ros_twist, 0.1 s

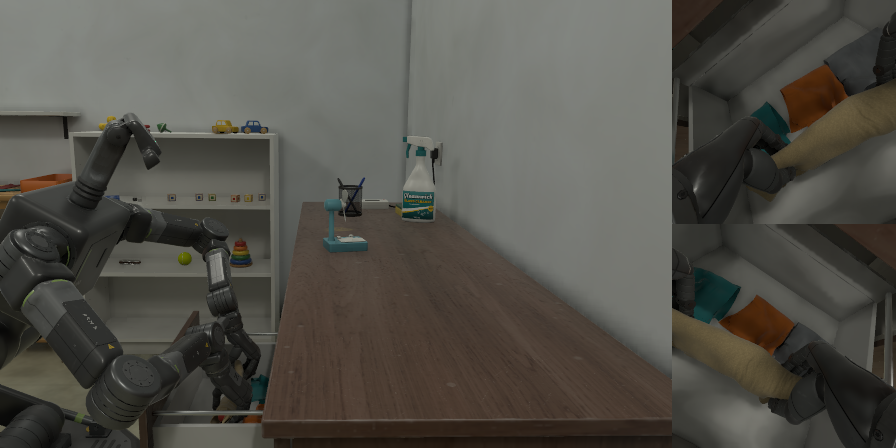R 491 -22 411, -31 16 -94, 95 3 -31, 23, tips 16 20 124, 21 61 126, 4 56 126, -13 52 122, -28 53 110. L 489 163 409, -29 -9 -95, -95 -4 30, 6, tips 15 -31 124, 22 -55 127, 4 -49 125, -13 -47 122, -28 -49 109. Base. Camera 706 -1235 1108, 3 98 -18, 100 -3 1

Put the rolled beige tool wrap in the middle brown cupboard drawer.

right_twist: {linear: {x: 0.004, y: -0.003, z: -0.022}, angular: {x: 0.00, y: 0.00, z: 0.00}}
right_gripper: {position: 0.009}
right_thumb: {thumb_x: 0.000, thumb_y: 0.000, thumb_z: 0.000}
right_index: {index_x: 0.000, index_y: 0.000, index_z: 0.000}
right_middle: {middle_x: 0.000, middle_y: 0.000, middle_z: 0.000}
right_ring: {ring_x: 0.000, ring_y: 0.000, ring_z: 0.000}
right_little: {little_x: 0.000, little_y: 0.000, little_z: 0.000}
left_twist: {linear: {x: 0.007, y: -0.003, z: -0.022}, angular: {x: 0.00, y: 0.00, z: 0.00}}
left_gripper: {position: 0.000}
left_thumb: {thumb_x: 0.000, thumb_y: 0.000, thumb_z: 0.000}
left_index: {index_x: 0.000, index_y: 0.000, index_z: 0.000}
left_middle: {middle_x: 0.000, middle_y: 0.000, middle_z: 0.000}
left_ring: {ring_x: 0.000, ring_y: 0.000, ring_z: 0.000}
left_little: {little_x: 0.000, little_y: 0.000, little_z: 0.000}
cmd_vel: {linear: {x: 0.000, y: 0.000}, angular: {z: 0.00}}
